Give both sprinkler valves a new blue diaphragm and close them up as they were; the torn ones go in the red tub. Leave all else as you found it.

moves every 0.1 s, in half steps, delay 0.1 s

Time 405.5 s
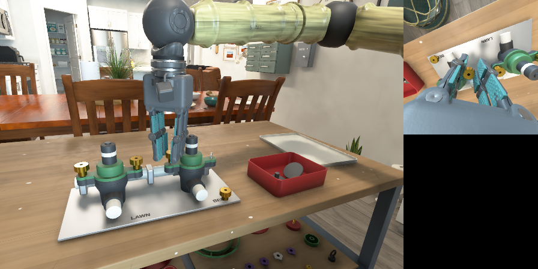C518 R485541357500600500401500515023e588473417

R503484528500412500500
R503488525500426500500e511514509
R502502517501450498500
R499516507501476498500
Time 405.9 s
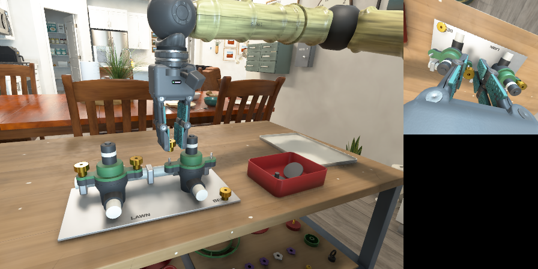C518 R486538363500600499413499451023e592475419

R500520500
R501518498
R500510500
R500504500
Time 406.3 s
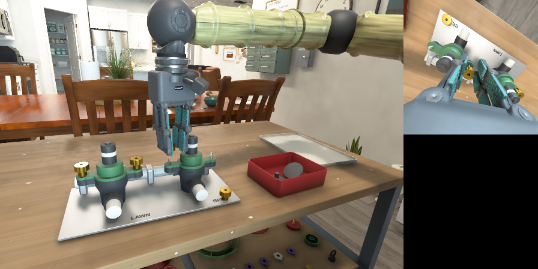C518 R486541364501600500418500442023e591478419

hold
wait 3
R500500500
R500502500
R500508500
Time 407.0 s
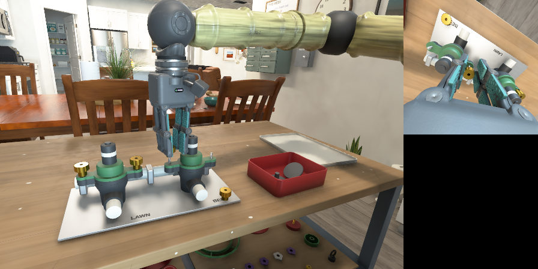C518 R486542364501600500418500443023e591478419

R500510500502498501500
R500510500
R500510500
R500510500
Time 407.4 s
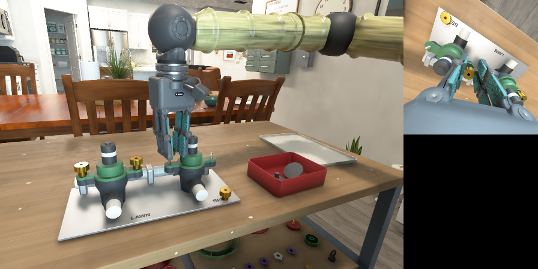C518 R486544364500600500419500442023e591479420

R498508499
hold
R500502500
hold
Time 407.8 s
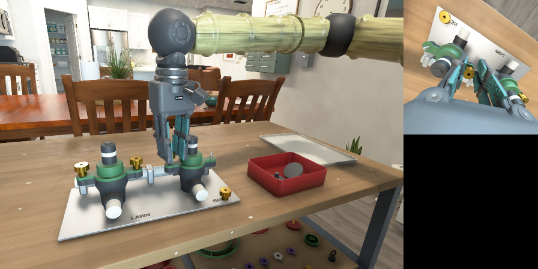C518 R486545364500600501419500442023e591479420

hold
R495502496500544500500
R491500495500588500500
R488500496500604500500e492490494
R487500500500602500500e494494495
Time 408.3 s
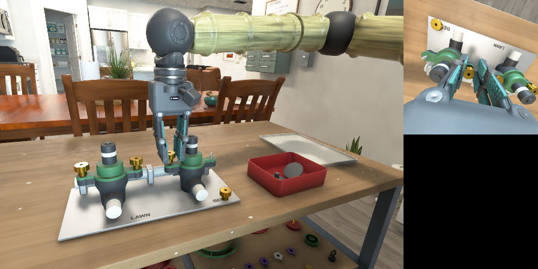C518 R485545363500600500405500470023e590478419

R487500503500604500500
R489500504500606500500
R489500507500608500500
R491500508500610500500
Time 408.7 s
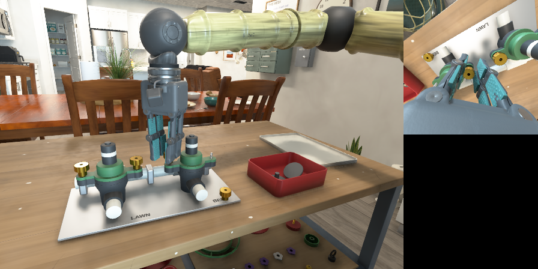C518 R482545363500600500411500546023e588475417

R492500509502610501500e497484495
R496500512501608498500
R497500513501608498500
R501500514501610498500
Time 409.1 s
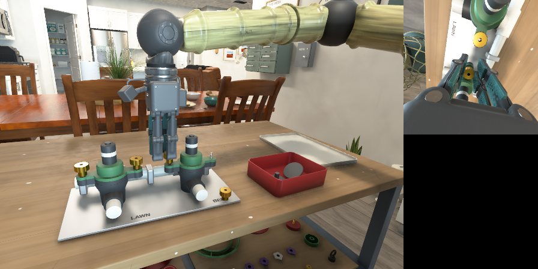C518 R480546366500600499472501596023e588472416

R504500514502610501500
R506500512503606500500e507478498
R510500510501604498500
R511500509501604498500
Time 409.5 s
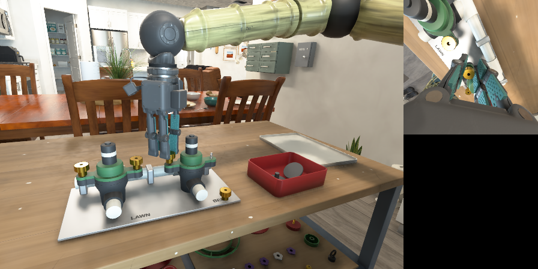C518 R480546369499600500550501586023e589467415

R512500507501604498500
R512500504501598498510
R509500502501564498508
R503500500501520498500
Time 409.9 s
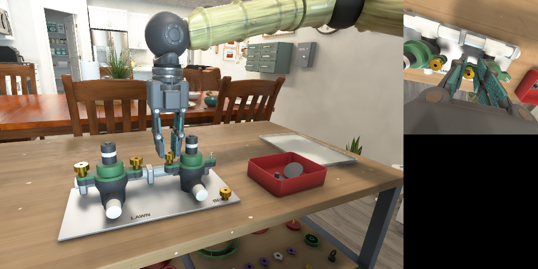C518 R482546370499600500596501528025e591460415

R496498499500464500500
R490496497500418500500
R489496494500398500500e491532505
R490498490500396500500e491534505
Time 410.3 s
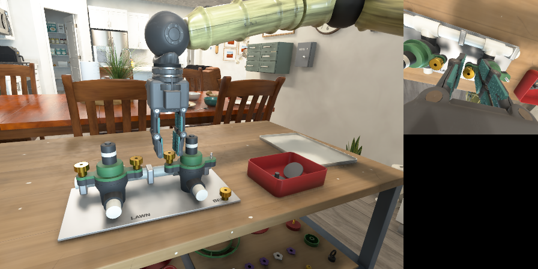C518 R482545370500600500589500545031e590461415

R492500488500396500500e492530504
R493500489500394500500e493524502
R496500486500392500500e493524502
R499498486500392500500e495524503
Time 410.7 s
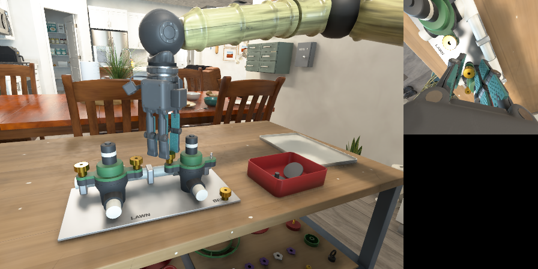C518 R480545368500600500531500595031e588468415

R501500486500390500500
R506500487500392500500
R507500488500392500500
R509498489500392500500
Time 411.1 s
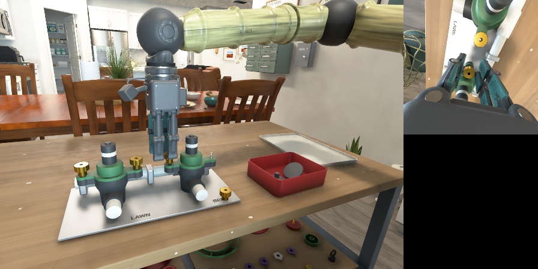C518 R480545365500600500452500588031e588472416

R510500490500390500500
R512500494500392500500e508524509
R513500497500396500500
R513500500500398500500
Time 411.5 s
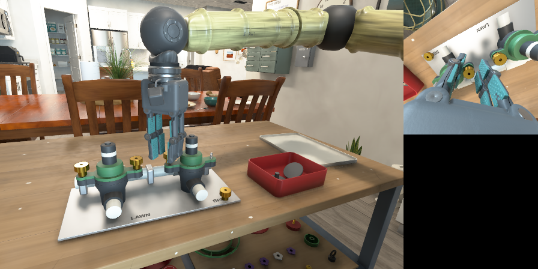C518 R483545363500600500403500526031e589476418

R514500501500396500500
R512502502498402499488
R506502502498438499500
R502502501500480500500
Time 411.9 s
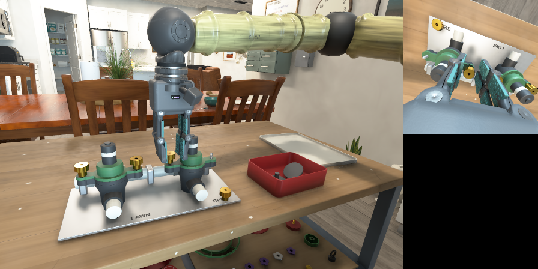C518 R485545363500600500412500452031e591479419

R496500499502536501500e494502498
R490500497500580500500
R487500497500600500500
R487500500500606500500
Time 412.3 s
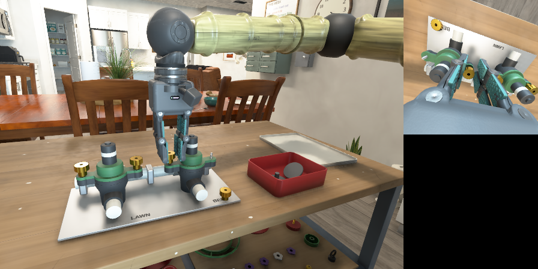C518 R485545363500600500405500469024e590479419

R487500503500606500500
R489500504500606500500e495486493
R489500507500608500500e495486493
R491500508500608500500e495484493
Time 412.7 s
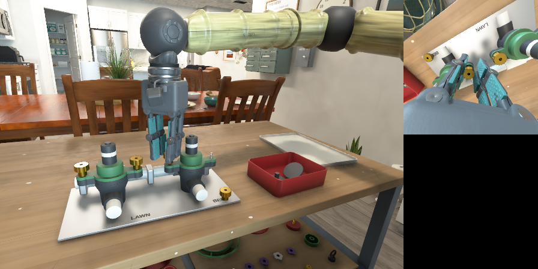C518 R482545363500600500411500546023e588475417

R492500509501608498500e497484495
R496500512501610498500
R497500513501610498500
R501500514502608501500
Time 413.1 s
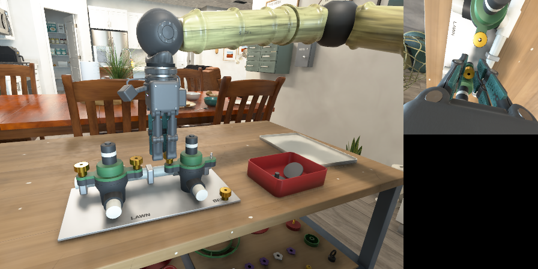C518 R480545366500600499472501596023e588472416

R504500514503608500500
R506500512501608498500
R510500510501606498500e507478498
R511500509501604498500
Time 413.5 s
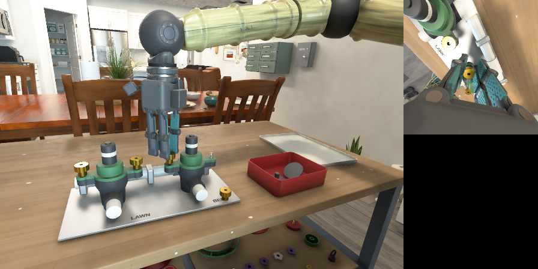C518 R480545369500600499551501586023e589466415

R512500507501604498500
R512500504501596498510
R509500502501562498508
R503500500501520498500
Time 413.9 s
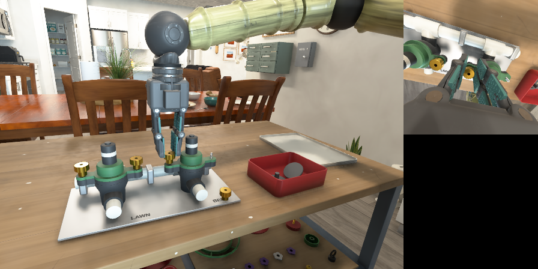C518 R483545370499600500596501528026e591461415

R496498499500464500500
R490496497500420500500
R489496494500400500500e491532505
R490498490500396500500e489534504
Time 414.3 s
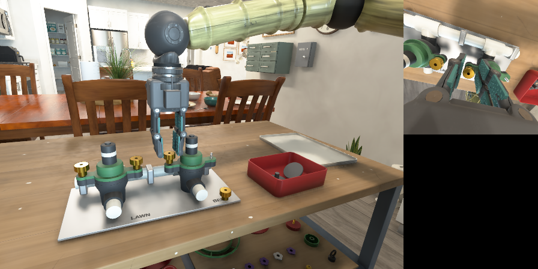C518 R482545370500600500589500545031e590462415

R492500488500394500500
R494500488500392500500
R496500486500392500500
R499500486500392500500
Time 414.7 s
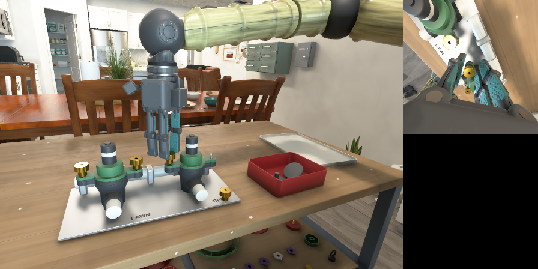C518 R480545368500600500531500595031e588468416

R501500486500390500500
R503500487500392500500e501524506
R507500488500392500500e502526507
R510500490500390500500
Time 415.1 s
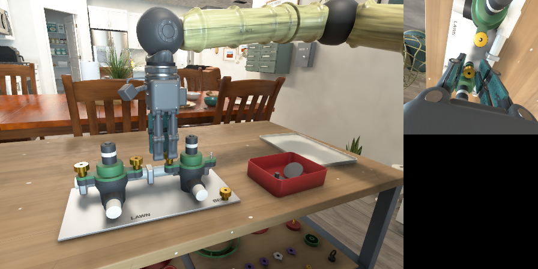C518 R480545365500600500453500588031e588472416

R512500492500392500500
R512500494500394500500
R513500497500394500500
R511500499498396499500e508522509
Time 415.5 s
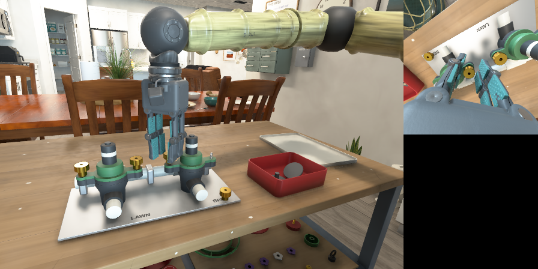C518 R483545363500600501404500526031e589476418

R513502500498396499500
R512504502500402500488
R507500503500436500500
R504500501500474500500
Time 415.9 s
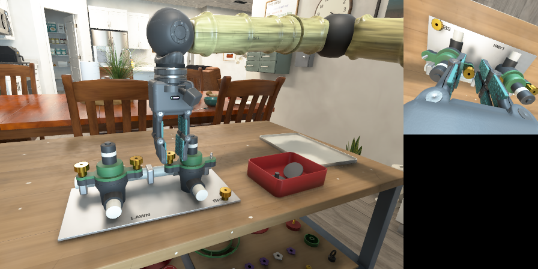C518 R485545363500600500412500452031e591480420

R500500500
hold
R500500500500500500500
hold
hold
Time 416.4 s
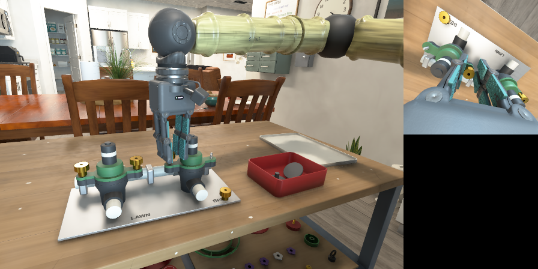C518 R486545364500600500418500442024e591480420

hold
R494500498500544500500
R490500497500586500500e492490494
R487500497500604500500e491490492
R487500500500604500500e491490492
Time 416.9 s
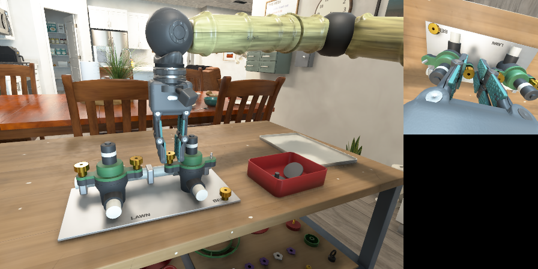C518 R484545363500600500402500479024e590479419

R487500503500604500500e491486492
R487500503500606500500e491486492
R488500506502608501500e495482493
R491500508500608500500e495482493
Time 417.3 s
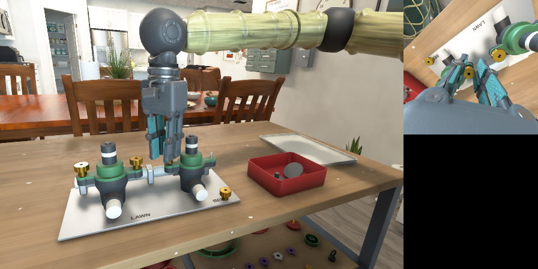C518 R482545364500600500416500555023e588476417

R492500509500608500500e497484495
R496500512503608500500
R497500513501608498500
R500500513500608500500
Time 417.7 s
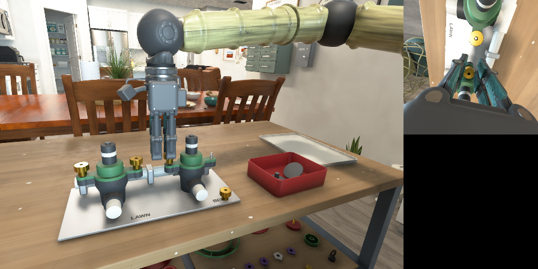C518 R480545366500600500482500598023e588472416

R503500513503606500500
R506500512503604500500e505476497
R507500511501602498500e507478498
R508500509501604498500e507478498
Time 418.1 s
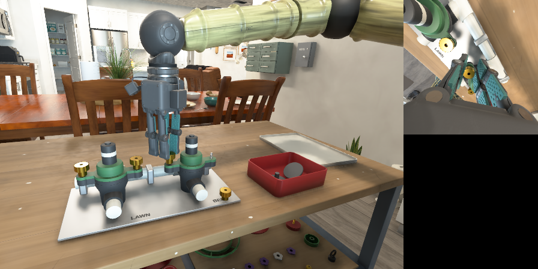C518 R481545369500600500557500582023e589467416

R512500507501604498500
R512500504501598498510
R509500502501566498508
hold
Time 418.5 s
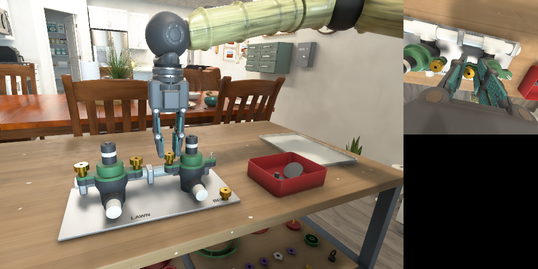C518 R483546370500600500597500523031e591462415

R496498499501470498500
R490496497500422500500
R488496493500400500500
R491498492500396500500
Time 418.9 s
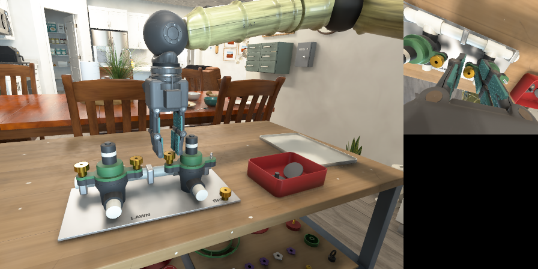C518 R482545370500600500585500552031e590463415

R492500491500396500500e492532504
R493500489500396500500
R496500486500396500500
R499498486499394502500
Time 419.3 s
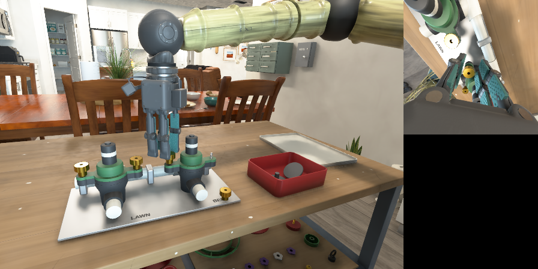C518 R480545368500600500524500597031e588469416

R503500484500392500500
R504500488500392500500
R504500488500392500500e501524506
R507500488500390500500e504526508
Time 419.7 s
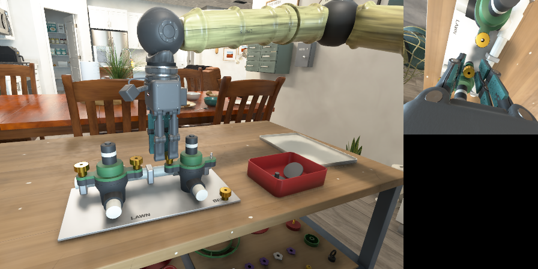C518 R480545365500600500447500585031e588472416

R510500490500392500500
R512500494500392500500
R514500496500394500500
R514500499500396500500
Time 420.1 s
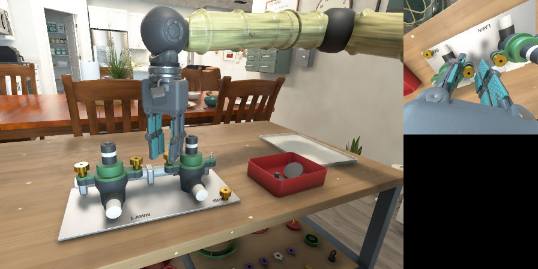C518 R483545363500600500402500520031e589477418

R514502501500398500500e512520510
R512504504500400500488e508526509
R507502503498428499500e508514506
R503500500500470500500e502502501
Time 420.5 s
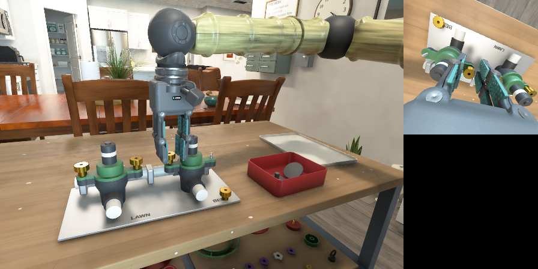C518 R485545364499600500414500449026e591481420

R497502497501524498500
R491502495500574500500
R488500496500600500500
R487500497500604500500
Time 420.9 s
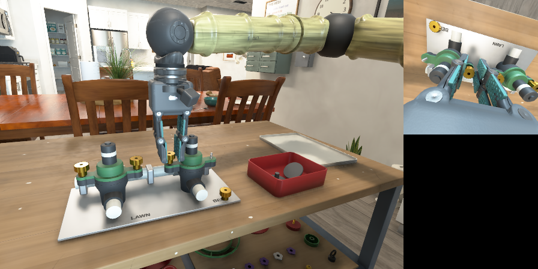C518 R484545363500600500403500475023e591480419

R487500500500604500500e492492494
R487500503500604500500
R488500506500604500500
R491500508500606500500
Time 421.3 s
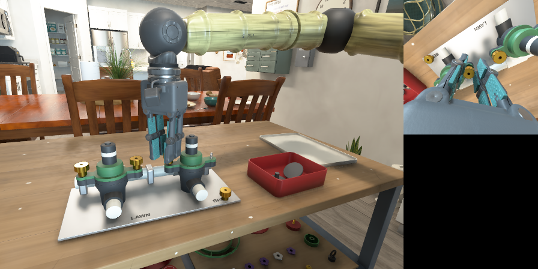C518 R482545364500600500414500550023e588477417

R492500509500608500500
R494500511502608501500e500486497
R497500513503608500500
R500500513500608500500
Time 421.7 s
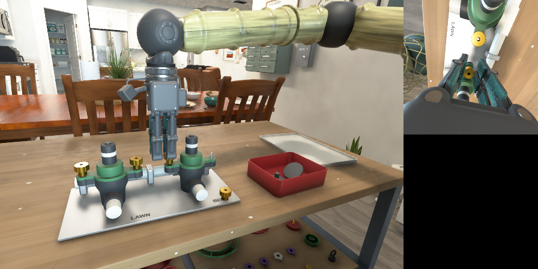C518 R480545366500600500476500597023e588473416

R503500513500606500500
R504500511501604498500
R507500511501604498500
R508500509501604498500e507478498
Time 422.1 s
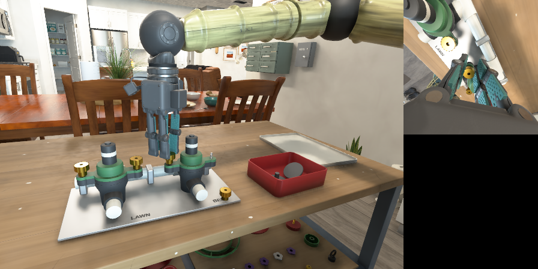C518 R480545369500600499552501585023e589469416

R512500507501604498500
R513500506501602498510
R510500503501578498508
R506500502501540498500
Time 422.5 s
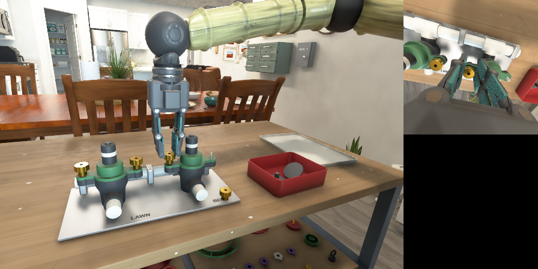C518 R483546370499600500596501527031e591463416

R498498499501486498500
R491496495500434500500
R488496493500404500500e492528504
R489500494500396500500e491534505
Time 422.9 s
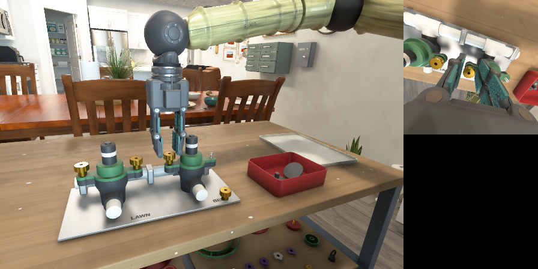C518 R482545370500600500588500547031e591463415

R491500492500396500500e490530502
R493500489500396500500e492524501
R496498486500396500500e492524501
R499498486500394500500
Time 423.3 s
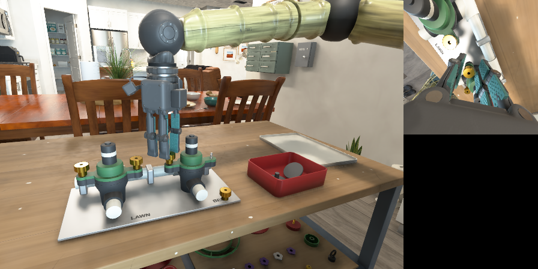C518 R480545368500600500530500595031e589469416

R501502486500394500500
R501500486500392500500
R504500488500392500500
R507500488499392502500
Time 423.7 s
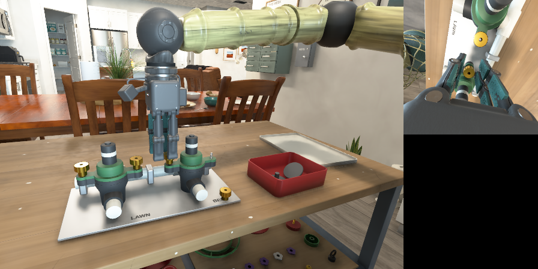C518 R480545365500600500452500588031e588473416

R510500490499392502500e508522509
R512500494500392500500e507520508
R513500497500394500500e505518507
R513500497500394500500e505518507
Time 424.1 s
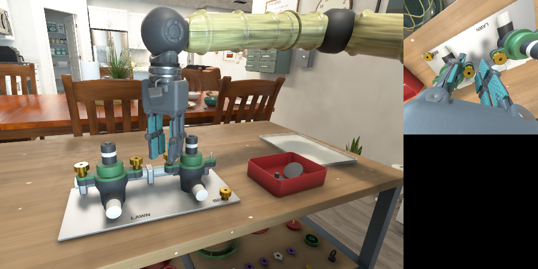C518 R483545363500600500404500526031e589477418

R514502499500396500500e511516509
R513502503500396500500e509516508
R510502503500418500488
R504502501500456500500
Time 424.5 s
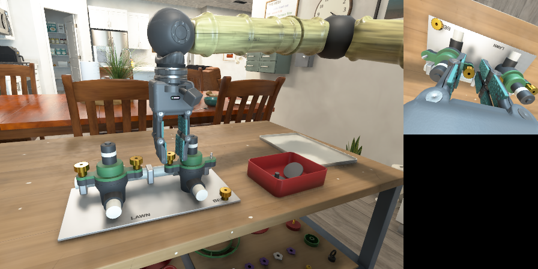C518 R485545364500600500412500452031e591481420

hold
R500500500501498498500
hold
R500500500500500500500
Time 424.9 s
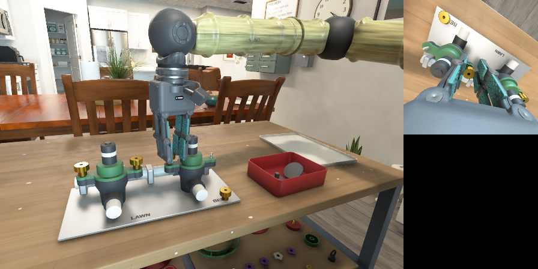C518 R486545364500600500418500442024e591481420

hold
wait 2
R495500496500542500500
R491500495500586500500
R487500497500602500500e491488492
